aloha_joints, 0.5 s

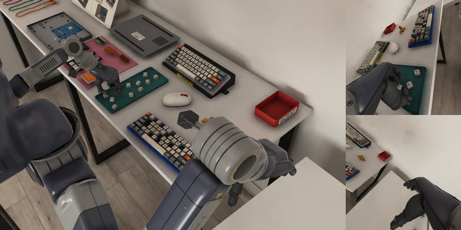R joints 96 76 -39 99 85 -105 -6, 334 -489 366, 0 0 -100, 100 0 0, 96, tips 15 -12 123, 21 106 124, 4 106 125, -13 107 122, -28 104 102. L joints 75 33 -72 90 60 -76 -51, 461 267 29, 0 0 -100, -66 75 0, 11, tips 18 -28 106, 18 -66 108, 6 -43 74, -10 -40 66, -21 -39 60. Torso joints 622. Base. Camera -2 -676 920, 44 55 -71, 74 -67 -5
[1.314, 0.579, -1.248, 1.571, 1.048, -1.318, -0.887, 0.12, 0.018, -0.028, 0.106, 0.018, -0.066, 0.108, 0.006, -0.043, 0.074, -0.010, -0.040, 0.066, -0.021, -0.039, 0.060, 1.682, 1.332, -0.674, 1.731, 1.486, -1.836, -0.099, 1.00, 0.015, -0.012, 0.123, 0.021, 0.106, 0.124, 0.004, 0.106, 0.125, -0.013, 0.107, 0.122, -0.028, 0.104, 0.102, 0.622, 0.000, 0.000, 0.000]

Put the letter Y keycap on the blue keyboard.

[1.337, 0.526, -1.277, 1.550, 1.010, -1.284, -0.923, 0.09, 0.018, -0.032, 0.106, 0.018, -0.062, 0.108, 0.006, -0.043, 0.074, -0.010, -0.040, 0.066, -0.021, -0.039, 0.060, 1.682, 1.332, -0.674, 1.731, 1.485, -1.836, -0.098, 1.00, 0.015, -0.012, 0.123, 0.021, 0.106, 0.124, 0.004, 0.106, 0.125, -0.013, 0.107, 0.122, -0.028, 0.104, 0.102, 0.622, 0.000, 0.000, 0.000]
